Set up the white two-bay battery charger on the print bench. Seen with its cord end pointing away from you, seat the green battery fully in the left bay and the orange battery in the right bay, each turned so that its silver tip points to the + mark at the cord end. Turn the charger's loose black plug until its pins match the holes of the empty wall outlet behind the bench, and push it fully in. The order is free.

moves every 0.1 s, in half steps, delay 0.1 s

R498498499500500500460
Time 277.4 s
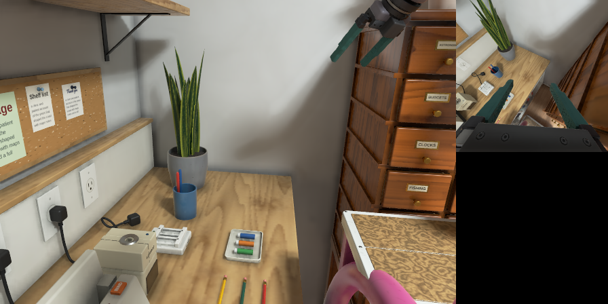C519 R574512451467573560592513536080e662429353

R498498499500500500460
R500498498500500500460
R500500498500500500460
R498500499500500500482
R498498499
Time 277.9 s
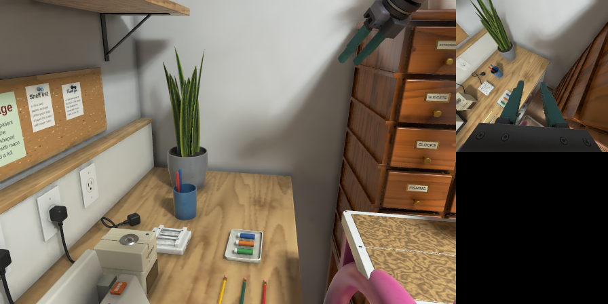C519 R574512451467573559592513536026e662429353

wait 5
R497498497
hold
hold
hold
R498498499
R494500499
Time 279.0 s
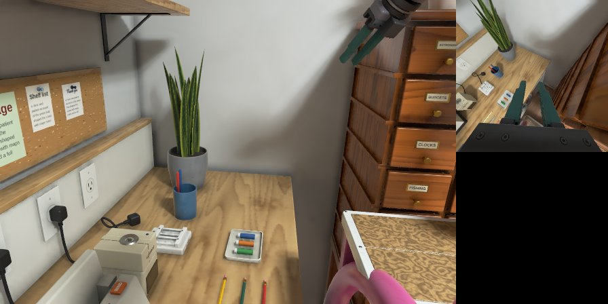C519 R574512451467573559592513536026e662429353

R486502501501498498500
R476504502503494495500
R468508503505492495500
R462512505504492493500
R456516504506490490500
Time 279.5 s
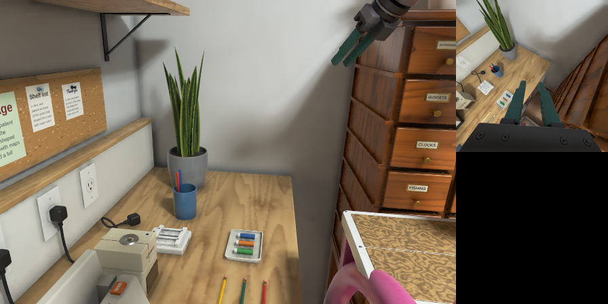C519 R569514452467573560591509540026e657427354

R445520503506486490500
R439528502506484490500
R434534499506482490500
R429542496505480488500
R425552495503480487500
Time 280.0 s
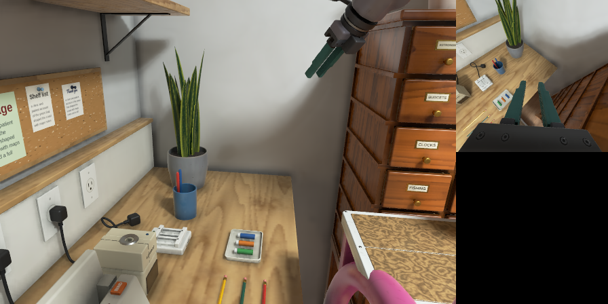C519 R553521453465573559585498553026e638424359

R422560492503478487500
R423568485501476487500
R424578481499474488500
R427586478499474488500
R430592473497472486500
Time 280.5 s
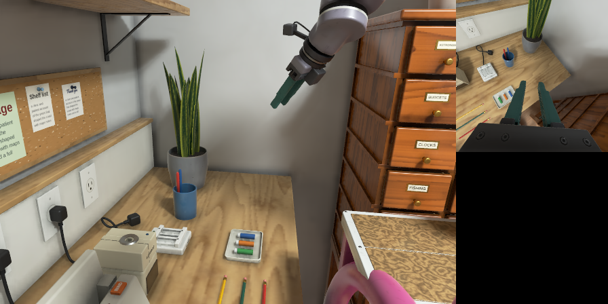C519 R532541451463577551570487570026e608425365

R437598468495472487500
R445602468493474489500
R450604462491474490500
R460606462491474490500e407552524
R468604460489476490500e410556519
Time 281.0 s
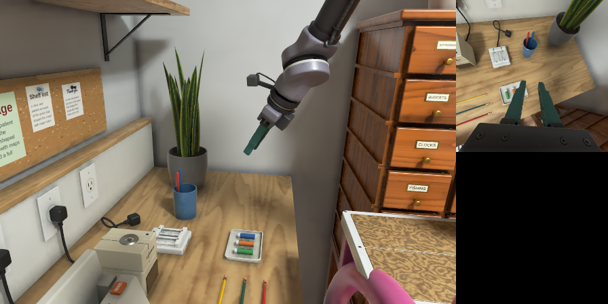C519 R516569442461585536549485586026e580436373

R475602456488478491500e418556519
R484598457488480491500e429556521
R490590457488480493500e437554519
R496582458488482493500e444552515
R500572463488486495500e452548513
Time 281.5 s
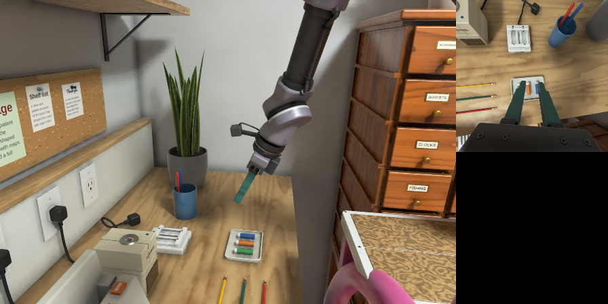C519 R510596431463591519529492595026e558451379

R502562467490488494500e460544514
R505552470493490496500e468536512
R504542474493492496500e475530508
R504530481493494497500
R503516487496496499500
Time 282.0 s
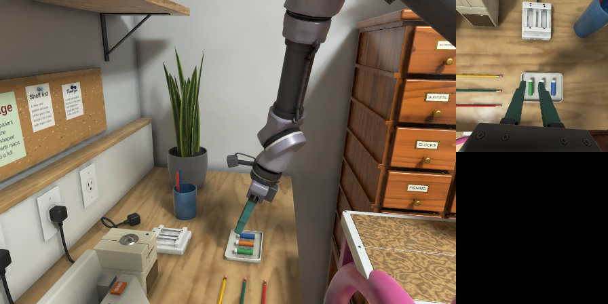C519 R511612423466594508519499598026e548462382

R503506495
hold
hold
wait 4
R504496499
hold
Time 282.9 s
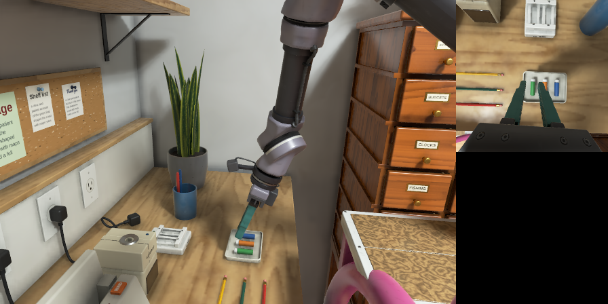C519 R511613422466594506518500598026e546464383

hold
R501502498
R504520501500496500500
R509538502502492500500
R509544502502494500500
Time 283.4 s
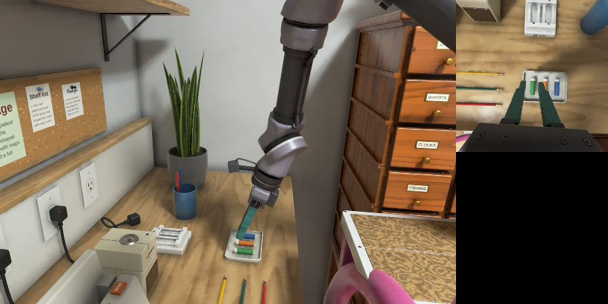C519 R512615422466594506517500598026e545466383

R506542501500496500500
R504534501
R502526500
R502512500
hold
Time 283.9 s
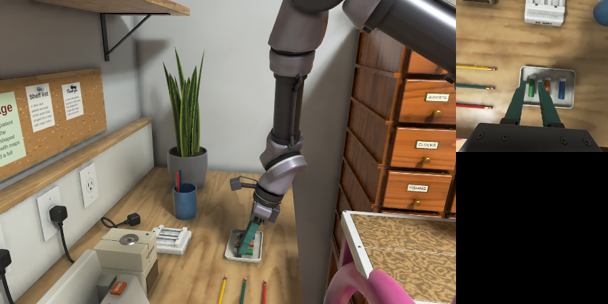C519 R513626423466594505514500599026e539475385

hold
hold
R500498498
hold
hold
hold
R501498498500500500474
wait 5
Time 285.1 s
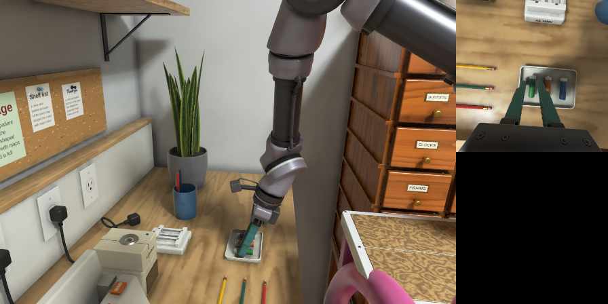C519 R513626423466594505514500599026e538476385

hold
hold
R500484500
R500462500
R487446499
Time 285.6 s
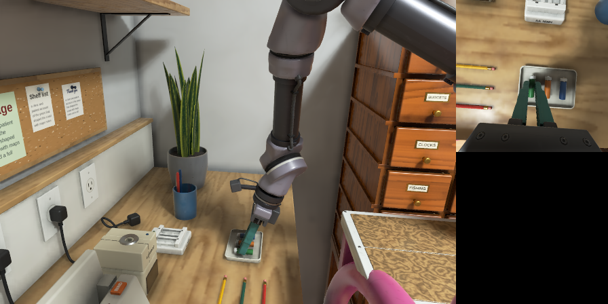C519 R513625423466594505514500599012e539475385

R461442501
R433454505e521474501
R412476508
R401494509
R399498509
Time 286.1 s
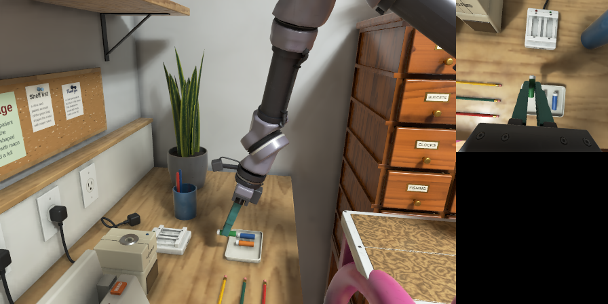C519 R499614424467594505514500599012e545467385

R401498507e459544466
R403498506e458550461
R411502507e463550472
R426508507500500502500e469550483
R446512505e475542491
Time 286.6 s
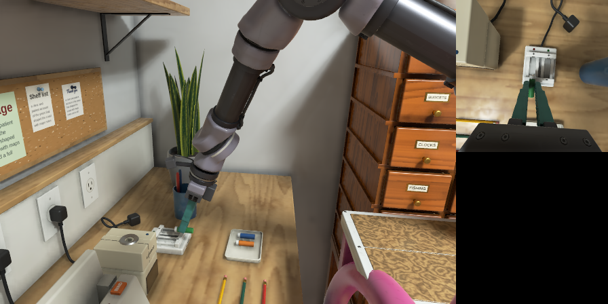C519 R473615428467594505514500599012e534479378

R466510502
R484504500
R494498499
hold
hold
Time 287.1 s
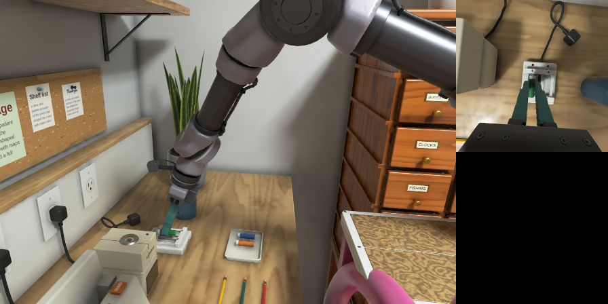C519 R464617429466594505514500599012e530486377

hold
hold
R501508498
R499518496
R500522498
R500522498
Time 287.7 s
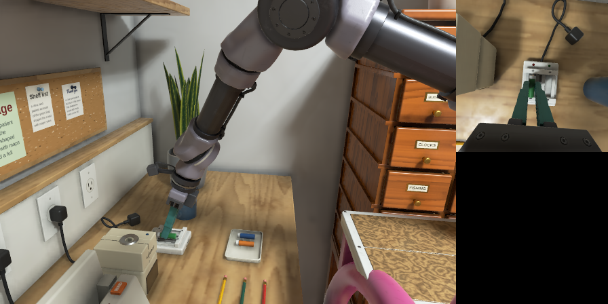C519 R464620428466594505514500599012e530488377

R502522500
R502524500
hold
hold
R504510499
R501506498500500498510
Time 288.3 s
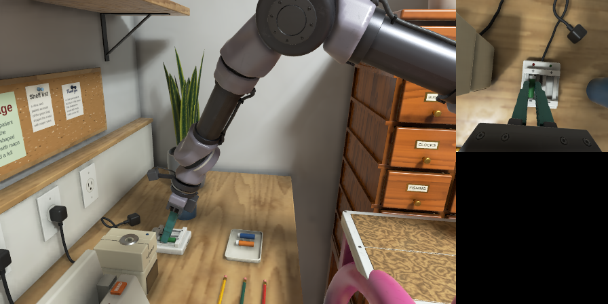C519 R463623429466594505514500599012e529490378

R501506498500500498507
hold
hold
R504502499
R500492500
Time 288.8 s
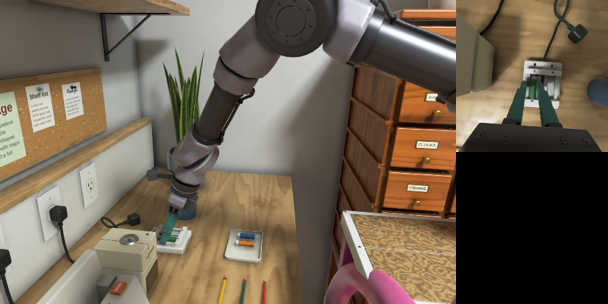C519 R463623428466594505514500599020e529490378

R496480501
R494474501
R498478499
hold
hold
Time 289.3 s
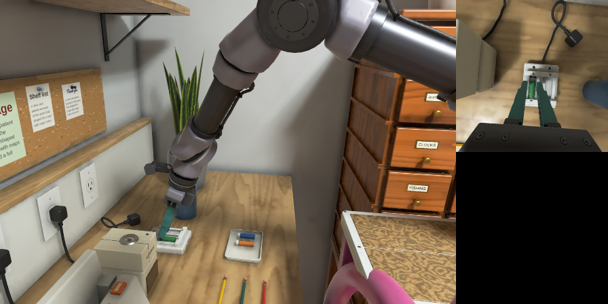C519 R462619429467594504514500599019e529489377

hold
R500496500502500501481
hold
R501496498500500500500
hold
hold
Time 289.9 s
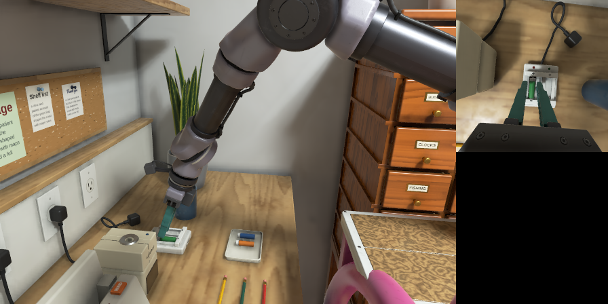C519 R462618429466594505514500599017e530488376

hold
R501502498
R501512498
R502520500
R502522500
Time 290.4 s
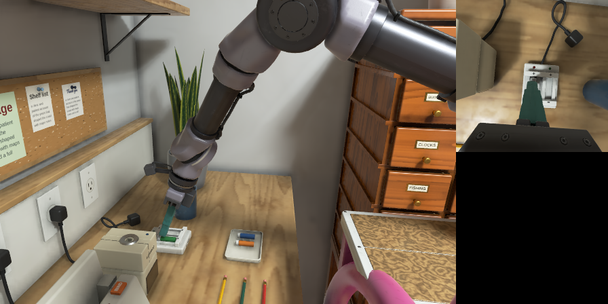C519 R462620429466594505514500599000e529489377

R501524498
R501530498
R501532498
R501534498
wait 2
R501514498
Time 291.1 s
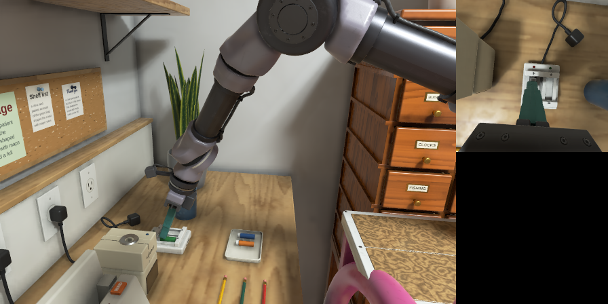C519 R462621429465594505514499599000e529490378

R501492498500500498526
R503470497
R510458500
R544464504500502500500
R578480508
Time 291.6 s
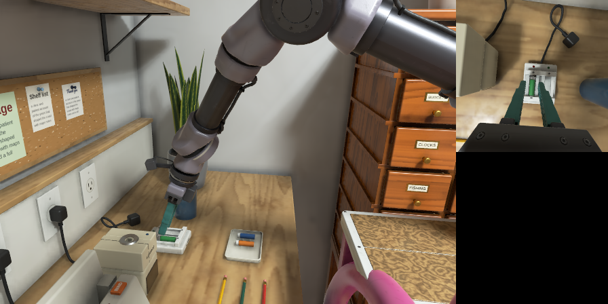C519 R464615429466594505514499599026e531486376

R594492509500504500500
R598498508
R598500508500502500500e539458544
R599502510500502500500e539464542
R598502508500502500500e536470539
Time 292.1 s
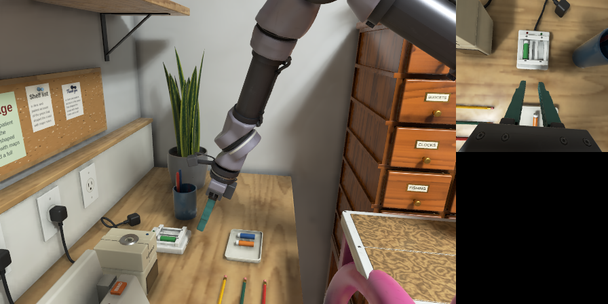C519 R490614431466594506517499599026e541472385

R594502509500502498500
R582502507500502498500
R567502505500502500500
R546500502
R527500502
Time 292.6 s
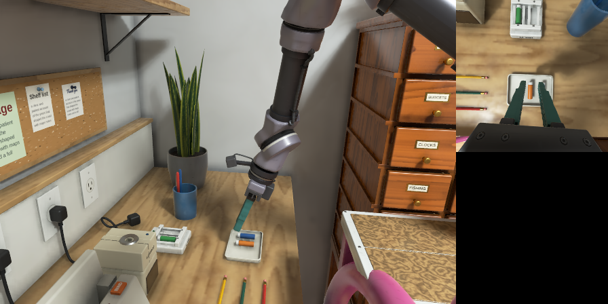C519 R511615433466594507519500598026e548466392

R513500501
hold
R501498498
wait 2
R501516496500496500500
R502534491500492500500
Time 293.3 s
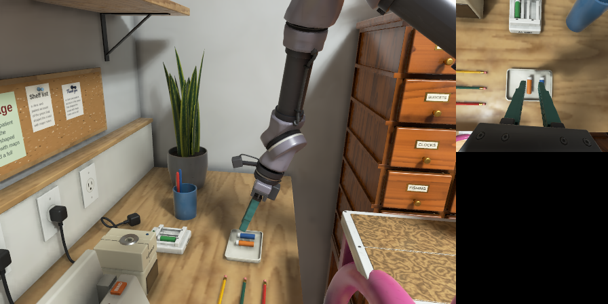C519 R514615433467594507519500598026e549466393

R502540491500492500500
R501538494
R501530496500498500500
R501520496
R501508498
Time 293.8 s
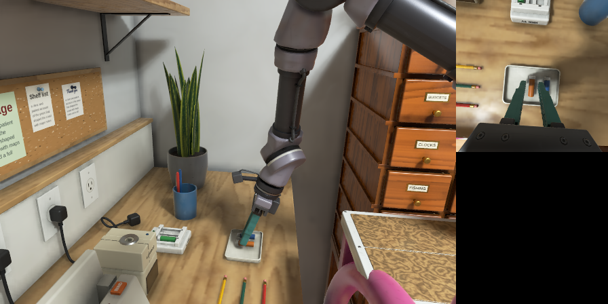C519 R514625432466594505514500599026e543474394

hold
hold
R500498498
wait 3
R502498500500500500474
hold
hold
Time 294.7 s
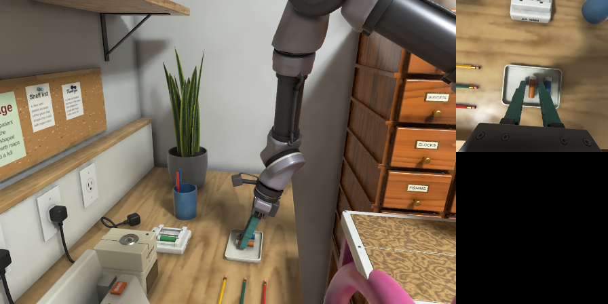C519 R514626432467594505513500599026e542476394

hold
hold
hold
R500484498
R500462498
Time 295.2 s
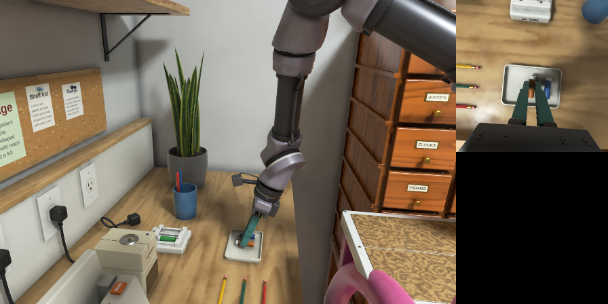C519 R514627432467594505513500599012e542476394

R486446501
R460442503e527460492
R432454508e512480489
R412478508e489508488
R402494511e469530481
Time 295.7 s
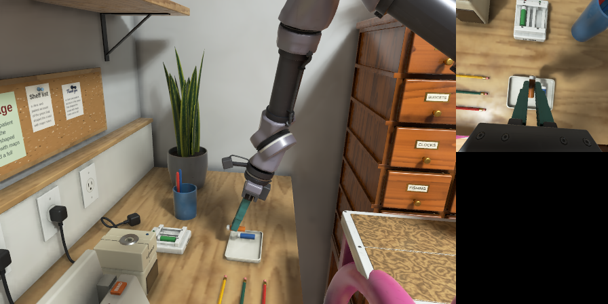C519 R506615433467594505513500599012e548467393

R398498512e458540471
R400498511e457546467
R402498511500502502500e457550467
R412502510
R426508509
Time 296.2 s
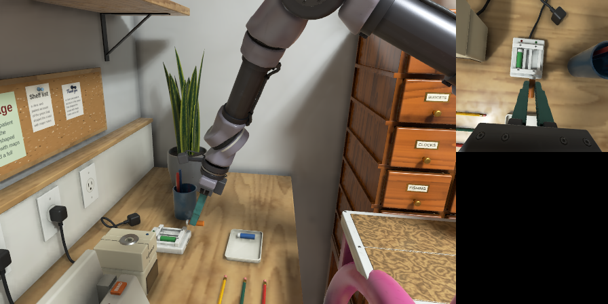C519 R478614437467594504514500599012e537479385

R446512505
R466510502
R482504500
hold
hold
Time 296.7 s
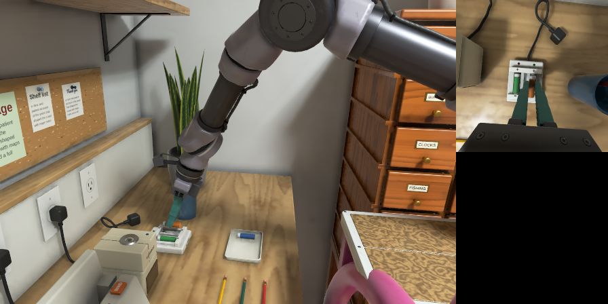C519 R465617438466594505514500599012e531489383

hold
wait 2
R500506502
R501516504500498500500
R500522502
R502522500
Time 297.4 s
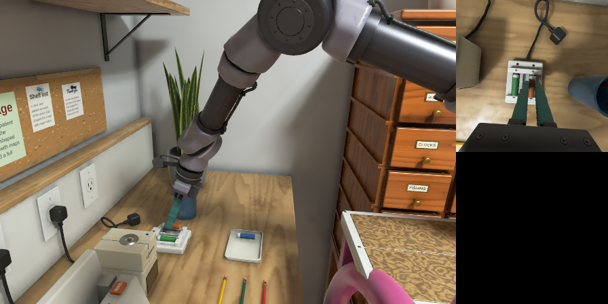C519 R465619439466594504513500599012e531490384

R503522497
R501524498
R501520498
hold
hold
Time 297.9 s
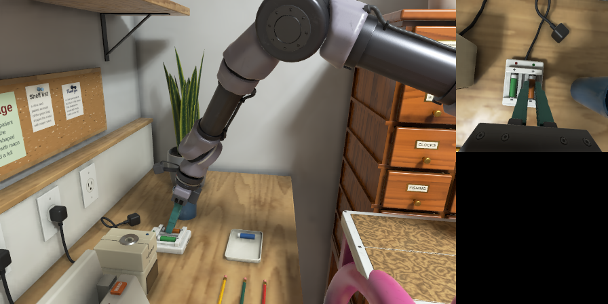C519 R464623439466594505513500599012e530492385

R504510499
R504506499500500498510
R504506499500500498507
hold
hold
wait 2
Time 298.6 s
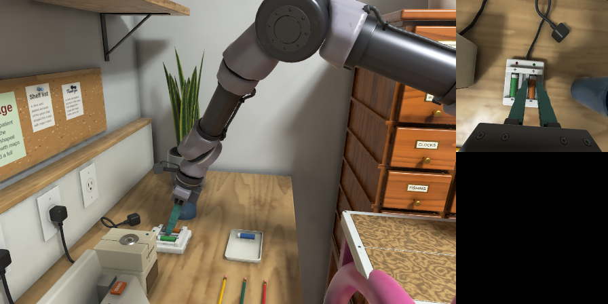C519 R464623439466594504513500599019e530493385

R502502500
R500492498
R496480499
R496474501
R498478500
hold
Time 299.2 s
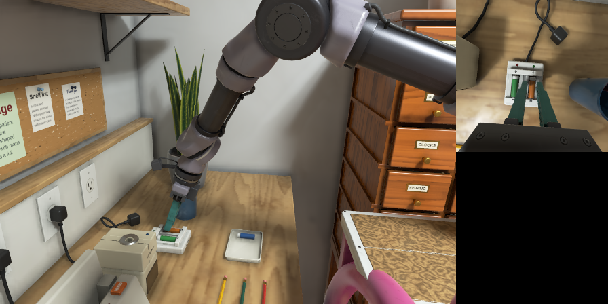C519 R464620439467594504513500599019e530491384

R500494498
hold
R501496498502500501481
hold
R501498498500500500500
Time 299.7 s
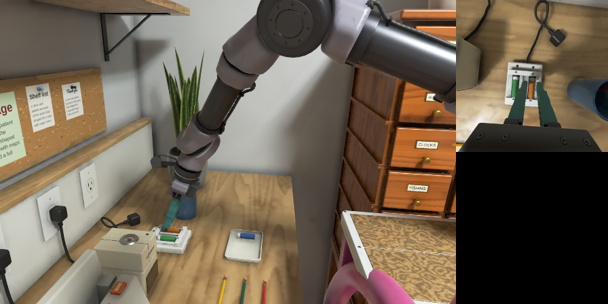C519 R463618439466594505513499599019e530490384

hold
hold
hold
R502500500
R502510500
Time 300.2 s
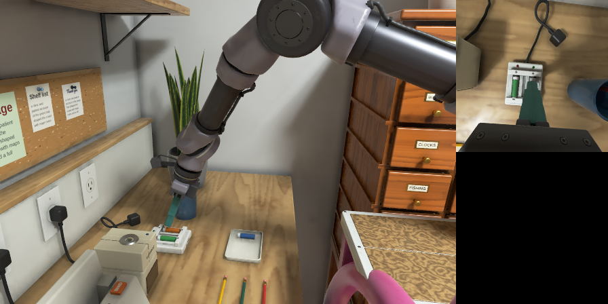C519 R463619439466594505513500599000e530491384

R500518498
R500522498
R501524498
R503530497
R503532497
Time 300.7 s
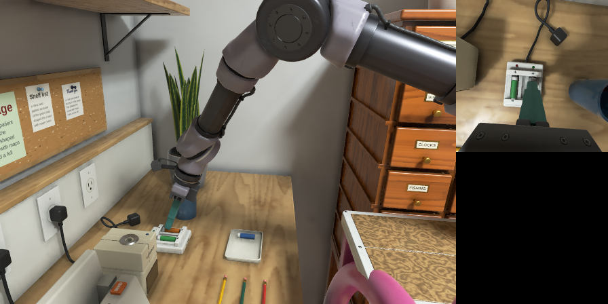C519 R463621439466594505513499599000e530492385

hold
hold
R503512497
R503492497
R501464498
R497434497500500500540
